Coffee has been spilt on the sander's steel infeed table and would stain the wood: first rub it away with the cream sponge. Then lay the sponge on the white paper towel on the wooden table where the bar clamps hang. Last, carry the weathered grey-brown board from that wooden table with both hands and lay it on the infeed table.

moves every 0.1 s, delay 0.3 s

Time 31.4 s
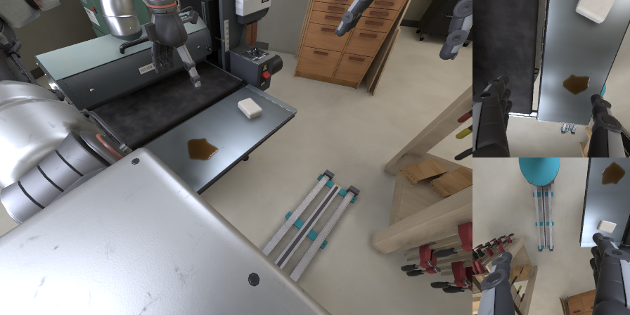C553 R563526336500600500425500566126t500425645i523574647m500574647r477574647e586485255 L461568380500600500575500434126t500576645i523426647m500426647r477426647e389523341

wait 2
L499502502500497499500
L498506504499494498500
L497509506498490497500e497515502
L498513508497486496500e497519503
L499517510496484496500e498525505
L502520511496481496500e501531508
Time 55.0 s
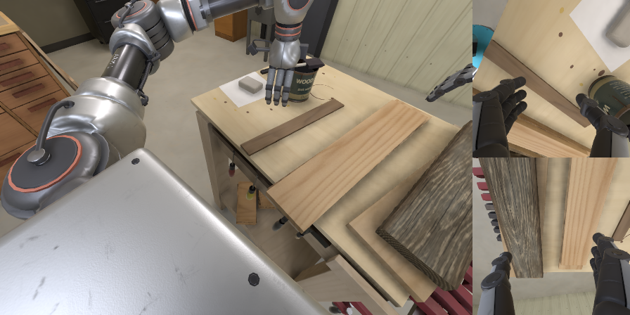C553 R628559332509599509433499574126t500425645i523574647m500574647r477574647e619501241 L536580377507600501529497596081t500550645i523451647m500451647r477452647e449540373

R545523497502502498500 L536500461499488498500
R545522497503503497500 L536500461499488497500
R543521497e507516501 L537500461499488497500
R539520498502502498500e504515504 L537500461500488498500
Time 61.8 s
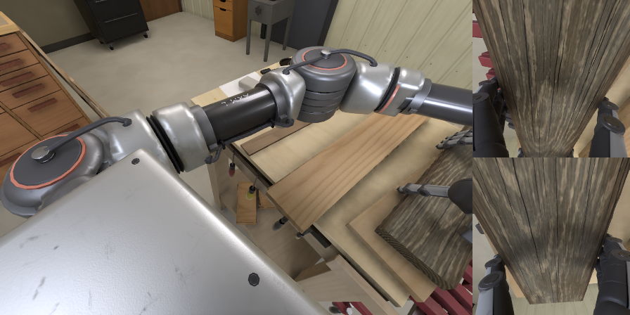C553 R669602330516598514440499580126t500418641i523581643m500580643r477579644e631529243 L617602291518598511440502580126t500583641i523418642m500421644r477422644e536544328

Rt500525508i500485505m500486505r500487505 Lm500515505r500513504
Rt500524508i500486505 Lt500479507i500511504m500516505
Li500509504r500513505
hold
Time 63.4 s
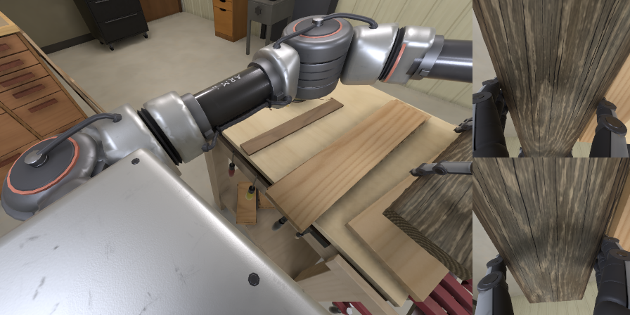C553 R664584331516598513444498583126t500421642i523578644m500577645r477577645e628520242 L610583294518598510444502583126t500579642i523422644m500423644r477423645e532535332

R466495497500512500500e494486500 L455496524500513501500
R465495497500512500500e492485501 L455496525500513501500
R464496497500512500500e491485502 L455497526500513501500
R463495497500512501500e490486504 L456497526500513501500
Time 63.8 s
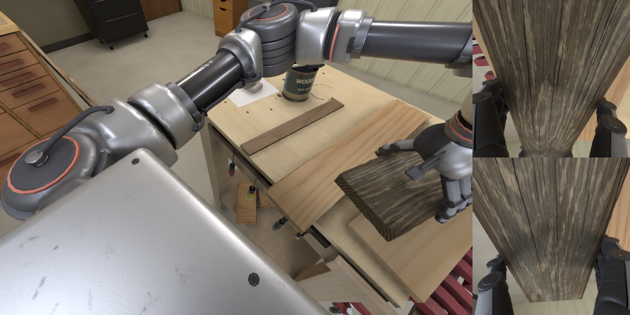C553 R651582330519598510461498592126t500421642i523578644m500577645r477577645e627513240 L591582304521598506462502592126t500579642i523422644m500423644r477424645e516535350

R462495497500512501500 L456496526500513500500
R461495496499512500500 L457496527500514500500
R461495497499512500500 L458496526500513501500
R464496497500511500500 L463497524500512501500
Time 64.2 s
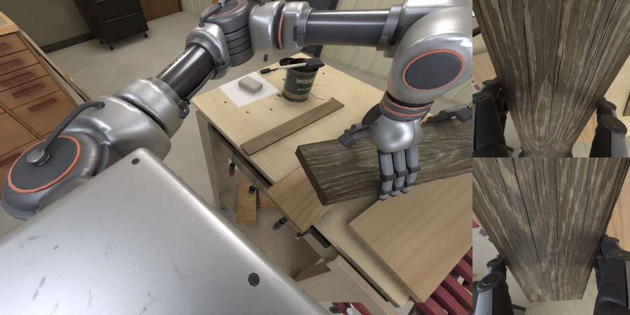C553 R635581329520598506480498598126t500421642i523578644m500577645r477577645e623506240 L572581315521598502480502598126t500579642i523422644m500423644r477424645e497537363

R469497497500509500500i500487505m500485505r500486504 L469498520500510501500
R477497497500506501500e490491506 L478498515501508500500i500508503m500516506
R484497498500504501500 L485498510500506500500
R491497498 L492498505
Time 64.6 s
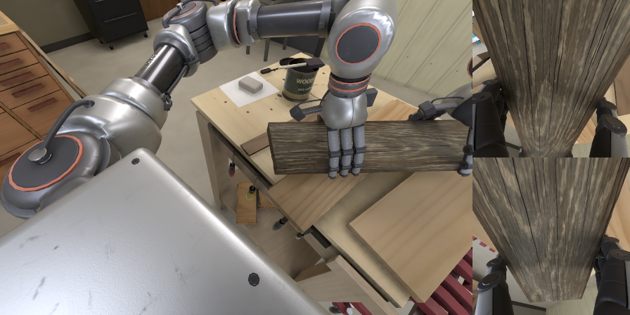C553 R618580327522598502500498600126t500421642i523578644m500577645r477576645e617501244 L553579327521598498500502600126t500579642i523422644m500423644r477424645e473540371

R497498499
L501499500
R500498499500499500500
hold
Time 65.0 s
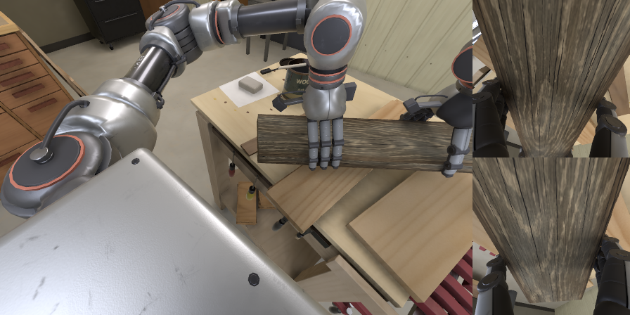C553 R614580327521598501505498600126t500420642i523578644m500577645r477576645e615499245 L549579330521598497505502600126t500579642i523422644m500423645r477424645e467541372

R499498500 B499499502
B499497507
B498494512
B496493516
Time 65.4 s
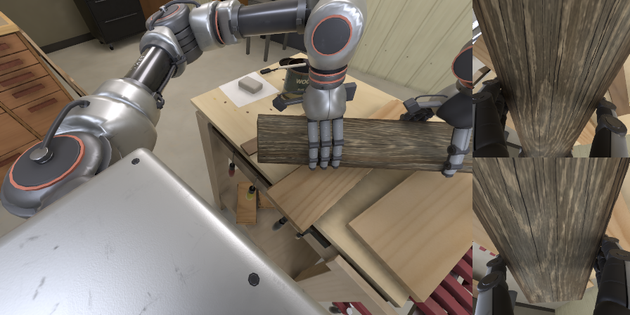C553 R614580327521598501505498600126t500420642i523577644m500577645r477576645e615499245 L549579330521598497505502600126t500579642i523422644m500423645r477424645e467541373

B496490521
B495488525
B492486530
B491483534
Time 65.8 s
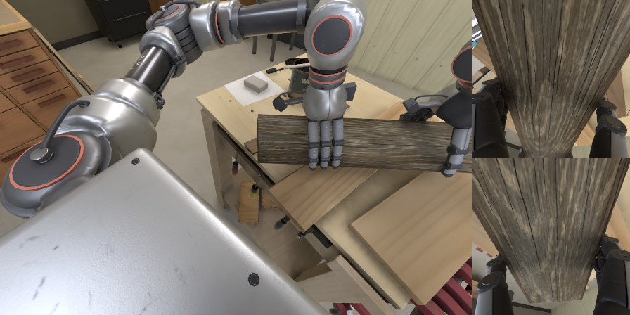C553 R614580327521598501505498600126t500420642i523577644m500577645r477576645e615499244 L549580330521598497505502600126t500579642i523422644m500423645r477424645e468541373

B490480539
B487477543
Lt500480507m500518506r500514504 B485475546
B482473550
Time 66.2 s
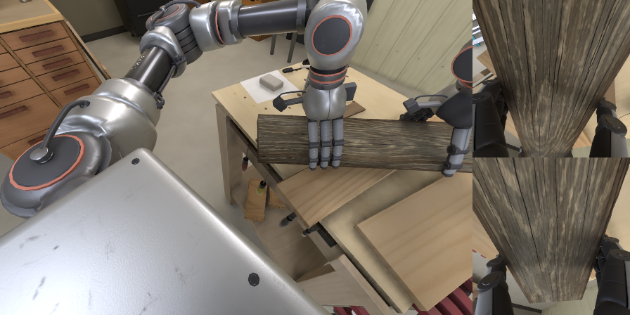C553 R614580327521598501505498600126t500420642i523577644m500577645r477576645e615499245 L549580330521598497505502600126t500579642i523422644m500423645r477424645e467541372

B478471554
B475468558
B472465561
B467464564
